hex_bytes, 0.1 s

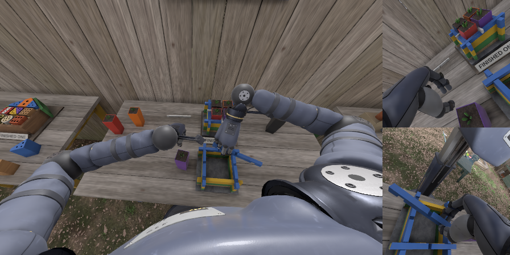R 145 479 232, 2 100 0, -41 0 -91, 9, tips 16 35 124, 24 59 125, 7 58 125, -10 43 56, -22 42 51. L -46 514 291, 2 100 -1, -11 0 -99, 22, tips 15 -28 125, 24 -65 125, 6 -65 125, -10 -40 65, -22 -40 58. Base. Camera 702, 0 82 58, 100 0 0

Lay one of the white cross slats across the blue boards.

7B294482C8018026EFFFF8008008008008008008008008008008008008008008006B180D8458047F47F2C5B80080080080080080080080080080180480D800800800800800800
